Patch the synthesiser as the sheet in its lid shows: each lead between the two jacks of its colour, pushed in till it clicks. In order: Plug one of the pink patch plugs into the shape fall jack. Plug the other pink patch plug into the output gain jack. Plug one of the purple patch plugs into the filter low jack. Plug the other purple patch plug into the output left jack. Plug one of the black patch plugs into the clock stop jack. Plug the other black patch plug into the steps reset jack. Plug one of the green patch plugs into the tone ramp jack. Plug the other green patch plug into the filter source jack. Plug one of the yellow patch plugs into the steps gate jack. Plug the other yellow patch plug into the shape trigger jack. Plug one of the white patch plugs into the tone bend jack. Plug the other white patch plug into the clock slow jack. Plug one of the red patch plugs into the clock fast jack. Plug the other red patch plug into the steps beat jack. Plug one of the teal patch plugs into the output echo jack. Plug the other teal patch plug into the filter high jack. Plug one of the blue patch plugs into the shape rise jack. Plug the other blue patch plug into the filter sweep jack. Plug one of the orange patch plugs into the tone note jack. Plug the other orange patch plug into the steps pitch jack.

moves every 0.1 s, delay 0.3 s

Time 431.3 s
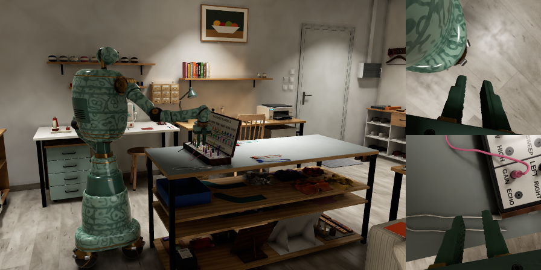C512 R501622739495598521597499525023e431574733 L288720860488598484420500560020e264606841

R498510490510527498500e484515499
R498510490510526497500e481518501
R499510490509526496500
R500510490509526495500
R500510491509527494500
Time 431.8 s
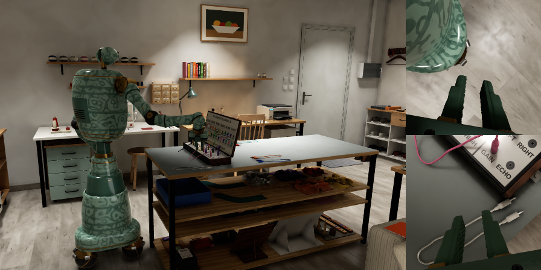C512 R500628732511592539597500474023e423580731 L288720860488598484420500560020e264606841

R500510492508527493500
R500510492508526492500
R501509492507526491500
R501509492506526490500
R501509492505526489500e478523529
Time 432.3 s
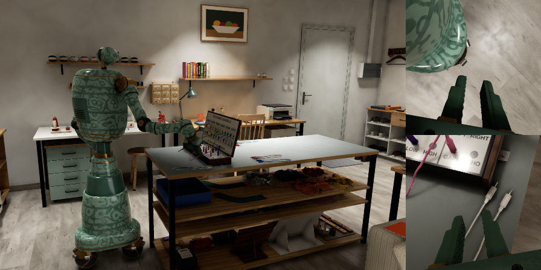C512 R500633727541581541571500430023e409591734 L288720860488598484420500560020e264606841

R501509493504526489500
R501508495503522491500
R501506496502517493500
R501503497501510495500
hold
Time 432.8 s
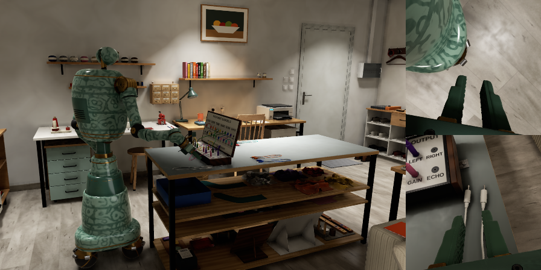C512 R500638722571567522530500404023e398602748 L288720860488598484420500560020e264606841

hold
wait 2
R500500501
R501500501
hold
R500500500
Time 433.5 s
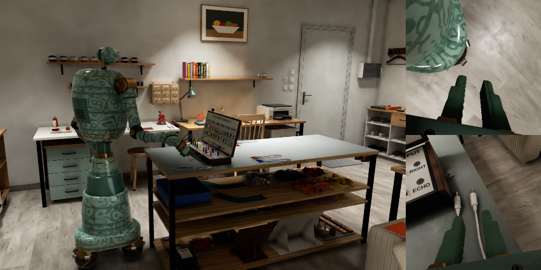C512 R500639721577563514518500402023e397604752 L288720860488598484420500560020e264606841

hold
hold
R505502501
R515508502500501500500
R524513504
R529516505499501500500
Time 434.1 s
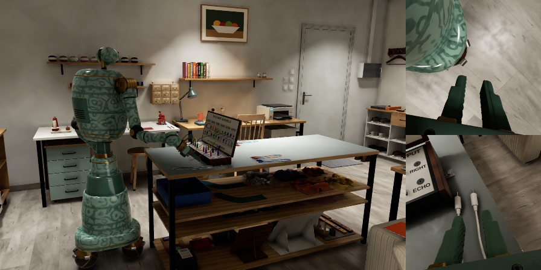C512 R501640722577563514518500402023e397604752 L288720860488598484420500560020e264606841

R526518504
R517519502500501500500
R509517501
R504513501
R502507500499500500477
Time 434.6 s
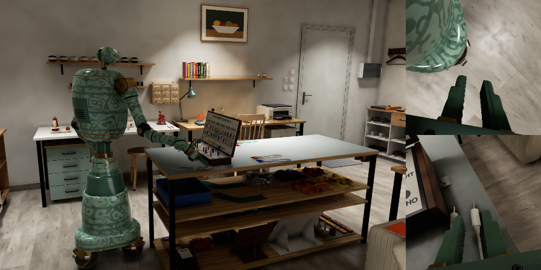C512 R514649724577563512516500401023e410599752 L288720860488598484420500560020e264606841

R501503500
hold
R500502499
hold
hold
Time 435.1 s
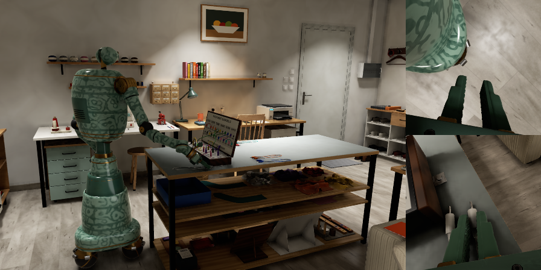C512 R516652724577562512516499401010e412598752 L288720860488598484420500560020e264606841

R496492498500499501500
R491481495500497502500
R480469489500491503500
R467463483500486504500
R458463478500482505500
R453467475499479506500
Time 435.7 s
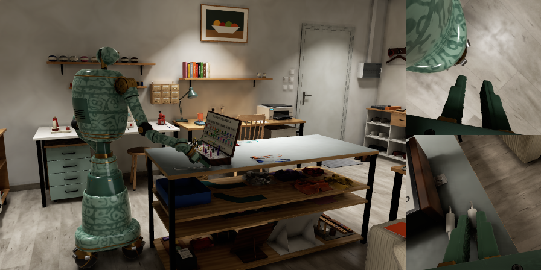C512 R513647722575564515520499402010e408599749 L288720860488598484420500560020e264606841

R451469474498478506500
R449470474498477506500
R447468478498477505500
R446467484498477504500
R446465495499477502500e470479472
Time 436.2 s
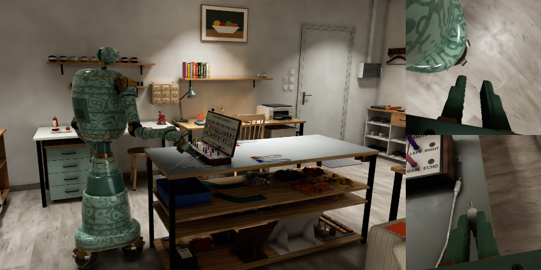C512 R489629710559572536553499415010e395593728 L288720860488598484420500560020e264606841

R447464506501477501500e466480477
R452464520503479499500e463482482
R458466530505482498500e463484488
R469474531505487498500e471489494
R481482525505492499500e481494498
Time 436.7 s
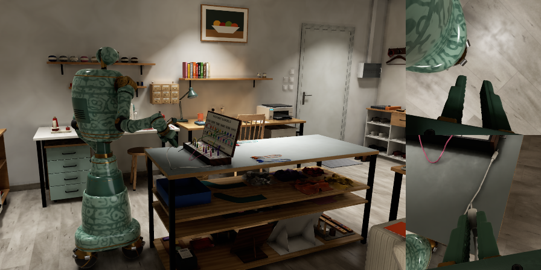C512 R460611706537576554583499444010e377583714 L288720860488598484420500560020e264606841

R491491515
R497497505
hold
hold
hold
